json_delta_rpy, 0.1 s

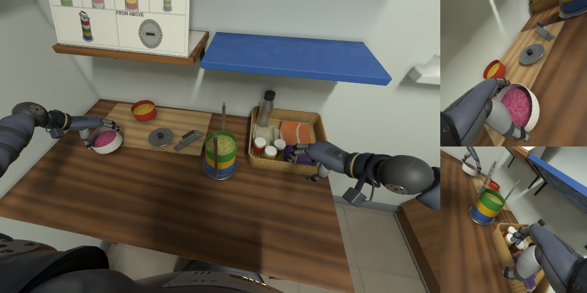R 427 -195 148, 18 17 -97, 72 65 24, 59, tips 15 10 125, 24 84 126, 7 84 126, -10 40 66, -21 39 60. L 508 544 62, 0 -1 -100, -84 55 -1, 96, tips 15 10 123, 22 -110 120, 4 -111 125, -12 -108 121, -28 -103 103. Base. Head 8 52. Camera 125 11 597, 61 9 -79, 14 -99 0

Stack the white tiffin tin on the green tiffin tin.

{"left": {"position": {"x": -2.9, "y": -7.9, "z": 1.2}, "rotation": {"roll": 0.0, "pitch": 0.0, "yaw": -1.3}, "grip": 0.94}}
